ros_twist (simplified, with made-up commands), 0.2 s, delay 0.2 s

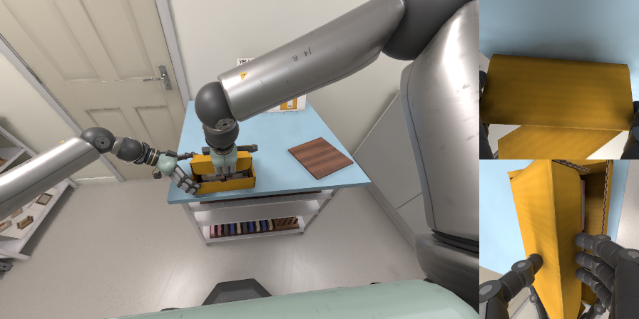R 516 6 131, 43 1 -90, -90 -4 -43, 36, tips 0 -28 145, 23 26 146, 0 26 147, -23 26 147. L 549 123 49, 4 -78 -62, 100 4 0, 126, tips 0 87 137, 23 -83 142, 0 -88 138, -23 -84 141. Base. Head -6 47. Camera 133 -6 549, 68 -7 -73, -10 -99 0

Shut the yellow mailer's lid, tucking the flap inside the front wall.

right_twist: {linear: {x: -0.028, y: -0.006, z: -0.020}, angular: {x: -0.04, y: 0.39, z: 0.00}}
right_gripper: {position: 0.026}
right_thumb: {thumb_x: 0.000, thumb_y: 0.006, thumb_z: 0.002}
right_index: {index_x: 0.000, index_y: 0.000, index_z: 0.000}
right_middle: {middle_x: 0.000, middle_y: 0.000, middle_z: 0.000}
right_ring: {ring_x: 0.000, ring_y: 0.000, ring_z: 0.000}
left_twist: {linear: {x: 0.000, y: 0.000, z: 0.000}, angular: {x: 0.00, y: 0.00, z: 0.00}}
left_gripper: {position: 0.126}
left_thumb: {thumb_x: 0.000, thumb_y: 0.000, thumb_z: 0.000}
left_index: {index_x: 0.000, index_y: 0.000, index_z: 0.000}
left_middle: {middle_x: 0.000, middle_y: 0.000, middle_z: 0.000}
left_ring: {ring_x: 0.000, ring_y: 0.000, ring_z: 0.000}
cmd_vel: {linear: {x: 0.000, y: 0.000}, angular: {z: 0.00}}
head: {pan: 0.00, tilt: 0.00}
